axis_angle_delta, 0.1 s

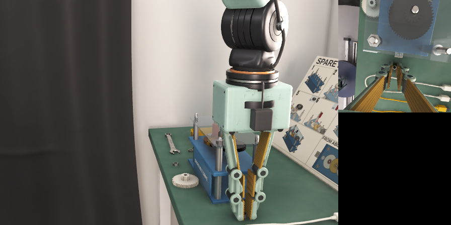R 438 -599 23, 0 0 -100, -1 -100 0, 12. Base. Camera -143 -348 370, 95 -17 -25, -18 -98 0

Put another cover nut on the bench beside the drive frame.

position: 0.0 0.0 0.0; rotation: -0.72 -0.69 -0.05 0.2; gripper: 2.4
base: 0.0 0.0 0.0
